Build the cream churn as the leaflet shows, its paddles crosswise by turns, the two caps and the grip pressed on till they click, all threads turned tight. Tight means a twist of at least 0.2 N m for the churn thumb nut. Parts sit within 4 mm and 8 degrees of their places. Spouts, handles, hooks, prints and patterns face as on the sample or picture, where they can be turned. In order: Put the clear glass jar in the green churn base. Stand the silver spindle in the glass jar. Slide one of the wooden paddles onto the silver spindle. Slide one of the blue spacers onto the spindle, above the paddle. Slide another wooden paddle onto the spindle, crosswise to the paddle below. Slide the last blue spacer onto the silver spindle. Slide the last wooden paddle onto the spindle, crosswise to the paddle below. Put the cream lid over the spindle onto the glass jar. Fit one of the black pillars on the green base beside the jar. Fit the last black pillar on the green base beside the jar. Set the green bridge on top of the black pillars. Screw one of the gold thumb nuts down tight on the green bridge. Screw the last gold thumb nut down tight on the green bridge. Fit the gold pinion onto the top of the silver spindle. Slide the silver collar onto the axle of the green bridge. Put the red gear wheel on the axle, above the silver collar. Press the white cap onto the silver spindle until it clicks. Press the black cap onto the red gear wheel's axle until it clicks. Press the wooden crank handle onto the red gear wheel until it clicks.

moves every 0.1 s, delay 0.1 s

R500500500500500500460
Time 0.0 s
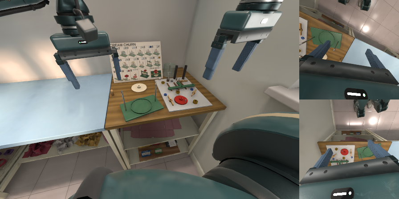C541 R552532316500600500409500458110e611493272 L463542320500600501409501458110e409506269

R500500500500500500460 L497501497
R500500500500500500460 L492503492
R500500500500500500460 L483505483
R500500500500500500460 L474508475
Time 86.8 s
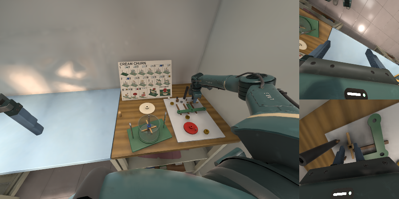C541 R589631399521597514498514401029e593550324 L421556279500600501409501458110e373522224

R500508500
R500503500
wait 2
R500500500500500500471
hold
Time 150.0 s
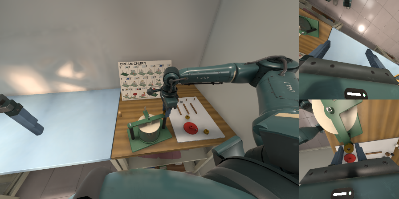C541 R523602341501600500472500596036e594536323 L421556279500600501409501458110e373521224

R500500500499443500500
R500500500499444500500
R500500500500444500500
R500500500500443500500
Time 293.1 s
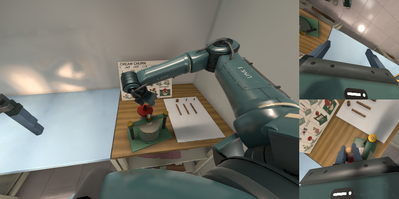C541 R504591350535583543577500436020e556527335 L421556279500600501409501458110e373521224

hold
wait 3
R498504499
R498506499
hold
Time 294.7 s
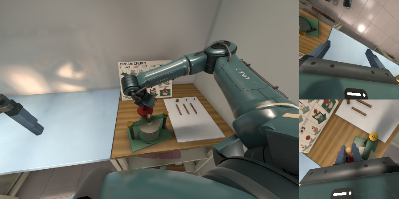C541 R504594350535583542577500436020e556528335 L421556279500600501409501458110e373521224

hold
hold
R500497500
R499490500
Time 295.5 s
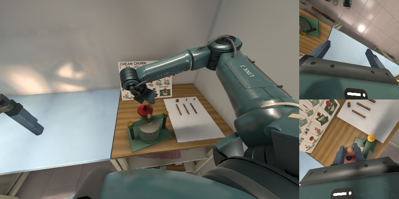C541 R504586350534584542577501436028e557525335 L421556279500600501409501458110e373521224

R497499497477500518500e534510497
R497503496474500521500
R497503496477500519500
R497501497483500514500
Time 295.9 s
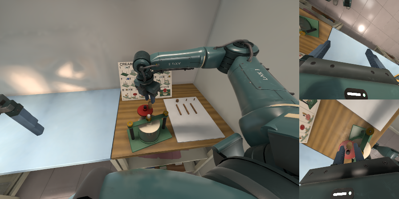C541 R502586349510599512577500436028e569528333 L421556279500600501409501458110e372521224

R498500498489500508500
R499500500495500504500
hold
R500500500
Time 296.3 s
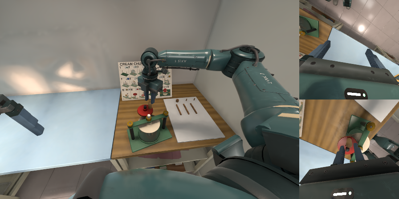C541 R502586348500600499577500436028e575531332 L421556279500600501409501458110e373521224

hold
R500500500500500500472
hold
hold
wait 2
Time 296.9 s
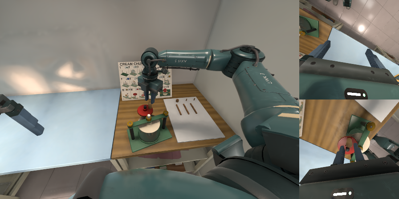C541 R502586348499600499577500436026e575531332 L421556279500600501409501458110e373521224

hold
hold
hold
hold
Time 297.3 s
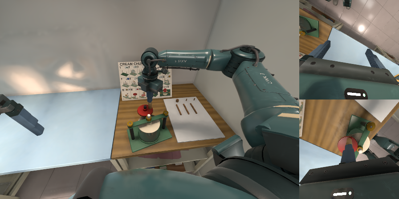C541 R502586348499600499577500436000e575531332 L421556279500600501409501458110e373521224

hold
R500502500
R500504500
R500507499
R500508499
R500509499
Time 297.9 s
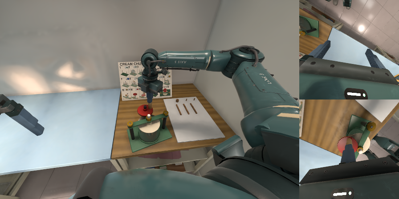C541 R502587348499600499577500436000e575532332 L421556279500600501409501458110e373521224

R500512500
R500515500
R500517499
R499518499
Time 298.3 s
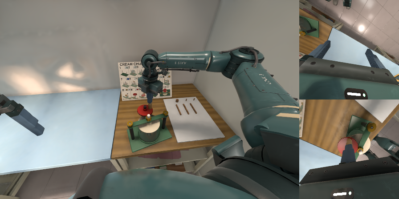C541 R502588349499600500577501436000e575532333 L421556279500600501409501458110e372522224

R499518499498500499500
hold
hold
R499512499
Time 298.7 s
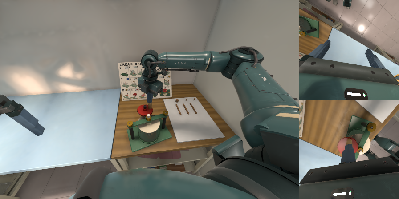C540 R502588349499600500577501436000e575533333 L421556279500600501409501458110e372522224

R499506499
R499501499
R499496499
R500495499
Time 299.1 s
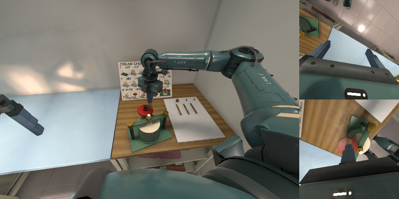C541 R502587348500600499577499436000e575532332 L421556279500600501409501458110e373521224

hold
hold
hold
R500500500500500500530
hold
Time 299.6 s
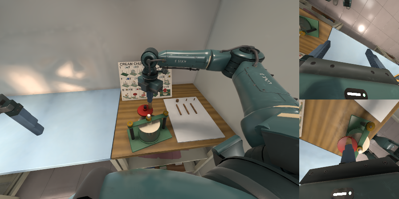C541 R502586348500600499577500436000e575532332 L421556279500600501409501458110e373521224

hold
hold
hold
hold
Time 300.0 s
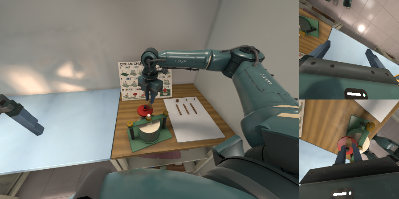C541 R502586348500600499577500436026e575532332 L421556279500600501409501458110e373521224

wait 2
R500501500
R500505500
R500511500
R500515500
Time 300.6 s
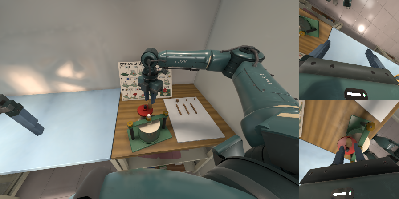C541 R502587348500600499577500436030e575532332 L421556279500600501409501458110e373521224

R500517500e500502500
R500516500e500502500
R499513500
R499507500
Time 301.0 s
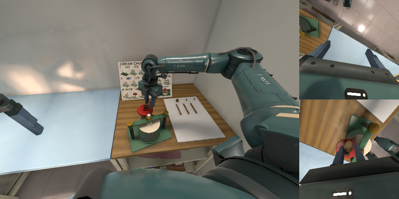C541 R502593348500600499577500436030e575533332 L421555279500600501409501458110e373521224

hold
hold
R501500500500500500470
hold
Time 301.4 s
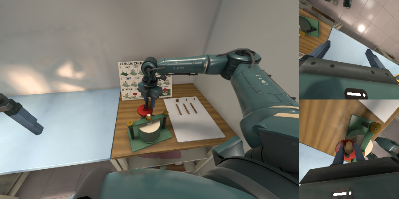C541 R502595348500600499577500436030e574534332 L421555279500600501409501458110e373521224

hold
hold
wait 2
R500498500
R500496500
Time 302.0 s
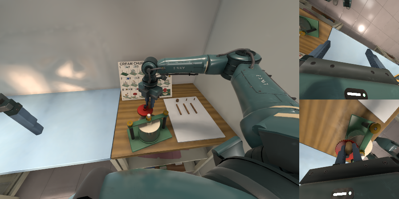C541 R502595348500600499577500436020e575534332 L421555279500600501409501458110e373521224

hold
hold
R500500499
R500501498
R500502498
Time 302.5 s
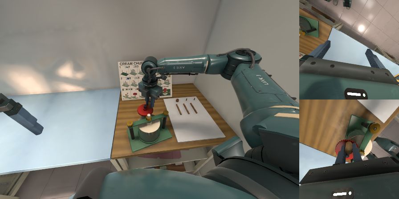C541 R502594348500600499577499436020e575534332 L421555279500600501409501458110e373521224

hold
hold
R500501499500500500510
R500501499500500500509
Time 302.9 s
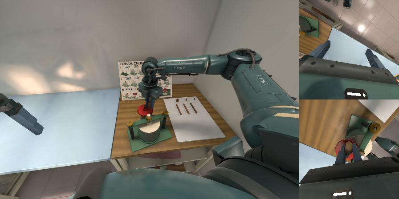C541 R502595348500600499577500436020e575534332 L421555279500600501409501458110e373521224

hold
hold
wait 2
R500494500
R500487499
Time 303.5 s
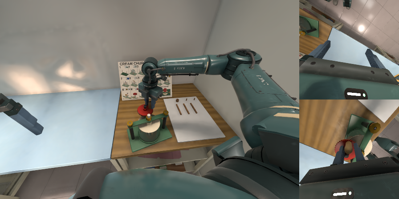C541 R502595348500600499577500436029e575534332 L421555279500600501409501458110e373521224

R499477494
R499473486
R498479474
R497491465500500499500
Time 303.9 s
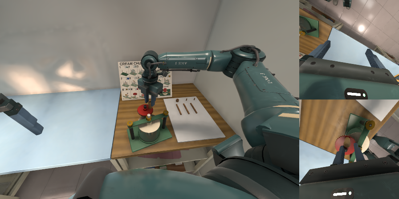C541 R502587345499600499577500436029e575531332 L421555279500600501409501458110e373521224

R496507469
R497518479
R499522489
R500518496
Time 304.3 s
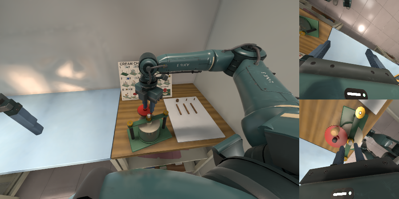C541 R500588333500600500577499436029e575531332 L421555279500600501409501458110e373521224

R500509499
R500503500
hold
hold
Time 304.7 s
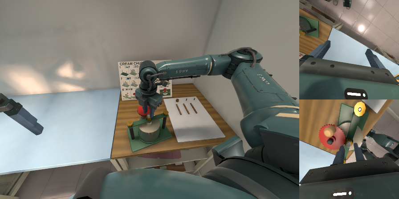C541 R500593332501600499577499436029e574533332 L421555279500600501409501458110e373521224

R500500500500500500471
hold
hold
hold
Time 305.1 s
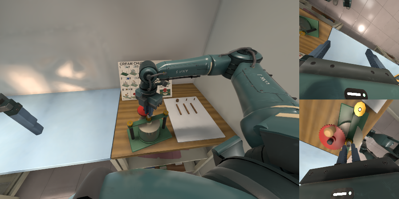C541 R500593332501600499577499436010e574533332 L421555279500600501409501458110e373521224

hold
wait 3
R500501501
R500504501
R500506500
